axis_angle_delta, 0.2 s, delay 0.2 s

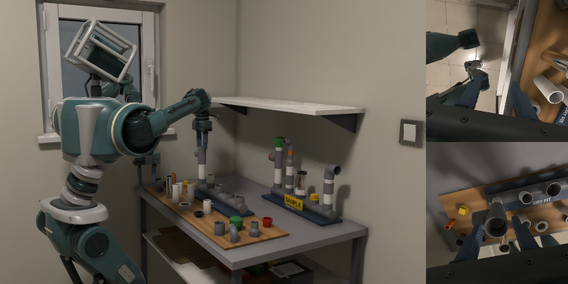R 568 12 242, 0 0 -100, -28 -96 -1, 50. L 286 61 119, 0 1 -100, 93 -37 0, 47. Base. Camera -699 -1314 568, 70 69 -17, 70 -71 1

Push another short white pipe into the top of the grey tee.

right position: -2.6 -5.6 3.3; rotation: -0.01 -0.02 1.00 8.2; gripper: 4.7
left position: 9.3 1.0 3.1
